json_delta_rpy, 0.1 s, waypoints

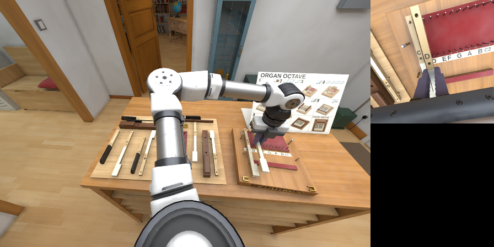R 611 -276 1004, 0 0 -100, -8 -100 0, 11. Base. Camera 251 5 1459, 70 5 -71, 7 -100 0

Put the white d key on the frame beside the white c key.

{"arm": {"position": {"x": 0.1, "y": -4.6, "z": -2.7}, "rotation": {"roll": -0.2, "pitch": 0.2, "yaw": 0.8}, "grip": 0.00}, "base": {"forward": 0.0, "left": 0.1, "turn_left": 0.0}}
